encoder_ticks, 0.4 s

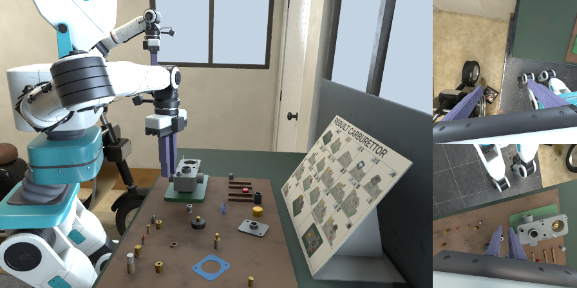R joints 125 60 -113 128 -72 85 -78, 348 -239 121, 1 1 -100, 62 78 1, 18. L joints 169 66 -136 98 -59 115 -153, 336 414 318, 0 0 -100, 0 -100 0, 128. Torso joints 299. Base. Camera 293 -1062 455, 21 93 -29, 98 -22 2
3468,2731,761,3500,1225,3019,1161,18,3974,2795,499,3158,1379,3360,302,128,299,0,0,2048

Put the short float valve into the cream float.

3443,2953,716,3587,1108,3069,1165,18,3974,2796,498,3160,1377,3359,303,128,300,0,0,2048
